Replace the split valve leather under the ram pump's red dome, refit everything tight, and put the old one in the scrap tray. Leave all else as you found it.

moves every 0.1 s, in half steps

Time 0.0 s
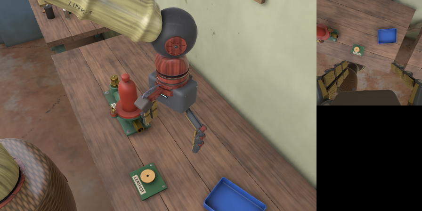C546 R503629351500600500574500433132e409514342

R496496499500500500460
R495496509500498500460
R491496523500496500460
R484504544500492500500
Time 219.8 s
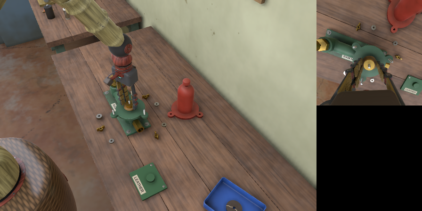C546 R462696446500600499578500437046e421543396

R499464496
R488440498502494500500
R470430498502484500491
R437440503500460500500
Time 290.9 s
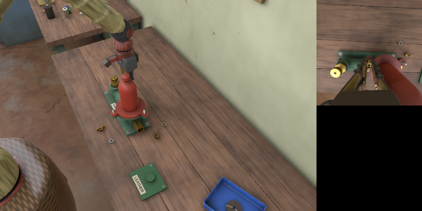C546 R462692464500600500554500416014e420548403

hold
R499496496
hold
hold
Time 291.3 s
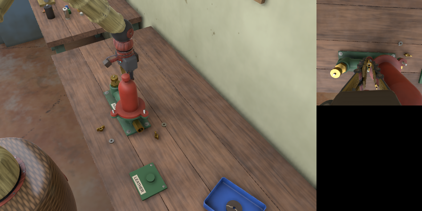C546 R462693464500600500554500416014e420548403

R502500498
R504502501
R500502502
R496498499
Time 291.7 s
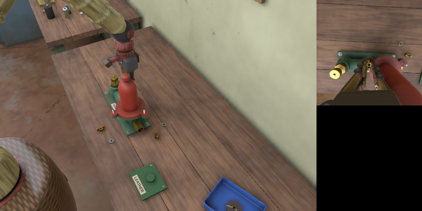C546 R463693464500600499554499416014e420548403

R492498497
R493498495
R493498491
R495496489
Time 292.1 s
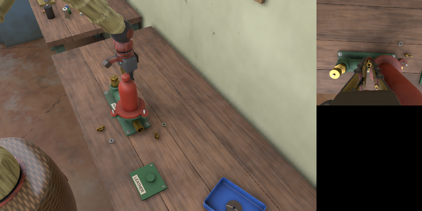C546 R462693464501600500554500416014e420548403

R497496490
R501496490
R503498492
R505498495
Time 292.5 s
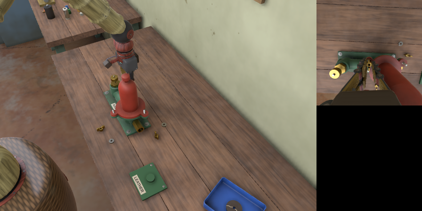C546 R463693464500600500554500416014e420548403

R502498500
R502498502
R498498500
R497496495
